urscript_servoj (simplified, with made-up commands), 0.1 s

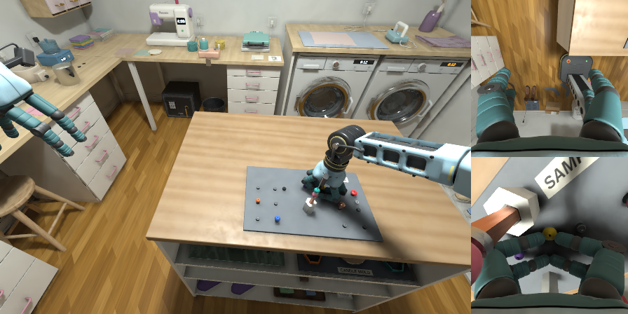R joints 90 38 -114 78 -81 68 -17, 532 -227 3, -4 3 -100, -59 -81 0, 11, tips 19 -13 108, 19 14 108, -19 7 109, -19 -7 108. L joints 3 116 18 108 121 -100 114, 375 381 323, 0 0 -100, 0 -100 0, 112, tips 19 66 131, 19 -66 131, -19 -66 131, -19 66 131. Torso joints 722. Base. Camera 134 8 563, 69 6 -72, 9 -100 0
right: servoj([1.5748, 0.6715, -1.9829, 1.3569, -1.4217, 1.1834, -0.2925])
right: rq_move(230)
right: set_thumb([0.019, -0.013, 0.108])
right: set_index([0.019, 0.014, 0.108])
right: set_middle([-0.019, 0.007, 0.109])
right: set_ring([-0.019, -0.007, 0.108])
left: servoj([0.0458, 2.0174, 0.3125, 1.8822, 2.1144, -1.7435, 1.9921])
left: rq_move(0)
left: set_thumb([0.019, 0.066, 0.131])
left: set_index([0.019, -0.066, 0.131])
left: set_middle([-0.019, -0.066, 0.131])
left: set_ring([-0.019, 0.066, 0.131])
set_torso([0.722])
set_base([0.000, 0.000, 0.0000])

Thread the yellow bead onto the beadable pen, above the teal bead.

right: servoj([1.5782, 0.6771, -1.9858, 1.3743, -1.4248, 1.1792, -0.2231])
right: rq_move(237)
right: set_thumb([0.019, -0.012, 0.108])
right: set_index([0.019, 0.013, 0.108])
right: set_middle([-0.019, 0.006, 0.108])
right: set_ring([-0.019, -0.006, 0.108])
set_base([0.000, 0.000, 0.0001])
